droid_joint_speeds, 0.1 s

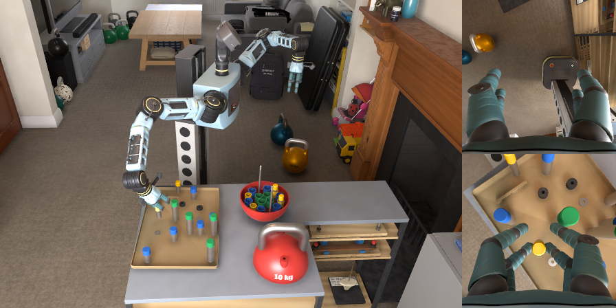R joints 66 139 -111 78 135 -85 -60, -16 -596 95, 15 47 -87, 96 -29 0, 32, tips 19 -24 131, 19 24 131, -19 16 132, -19 -17 132. L joints 150 67 -124 119 119 -99 138, 366 271 306, 0 0 -100, 0 -100 0, 112, tips 19 66 131, 19 -66 131, -19 -66 131, -19 66 131. Torso joints 572. Base. Camera 601 -1674 1158, -24 80 -56, 95 30 2

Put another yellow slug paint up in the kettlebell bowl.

[-0.23, 0.13, 0.40, 0.04, 0.12, -0.30, 0.19, 0.72, 0.000, 0.000, 0.000, 0.000, 0.000, 0.000, 0.000, 0.000, 0.000, 0.000, 0.000, 0.000, 0.00, 0.00, 0.00, 0.00, 0.00, 0.00, 0.00, 0.00, 0.000, 0.000, 0.000, 0.000, 0.000, 0.000, 0.000, 0.000, 0.000, 0.000, 0.000, 0.000, 0.000, 0.000, 0.000, 0.00]
